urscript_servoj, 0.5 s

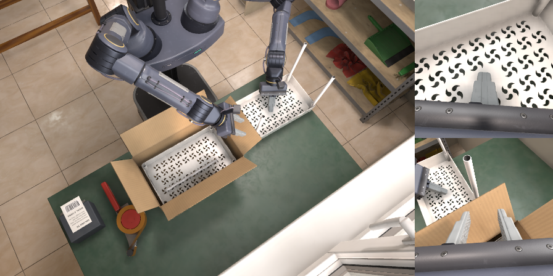R joints 8 48 27 87 -8 26 126, 598 -9 1020, 32 60 -73, 89 -46 2, 44. L joints 70 91 70 106 57 -47 16, 533 227 807, 54 -30 -78, -49 -87 0, 0. Torso joints 580. Base. Camera 894 -369 2074, -29 21 -94, 53 85 3
servoj([0.1451, 0.8405, 0.4626, 1.5152, -0.1332, 0.4604, 2.1992]) # right
rq_move(153) # right
servoj([1.2171, 1.5965, 1.2271, 1.8431, 0.9996, -0.8160, 0.2721]) # left
rq_move(255) # left
set_torso([0.580])
set_base([0.000, 0.000, 0.0000])

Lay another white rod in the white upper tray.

servoj([0.2891, 0.8785, 0.6624, 1.7448, -0.0516, -0.0419, 2.1633]) # right
servoj([1.2058, 1.6132, 1.2076, 1.8152, 0.9964, -0.8191, 0.2698]) # left
set_torso([0.578])
set_base([0.000, 0.000, -0.0001])
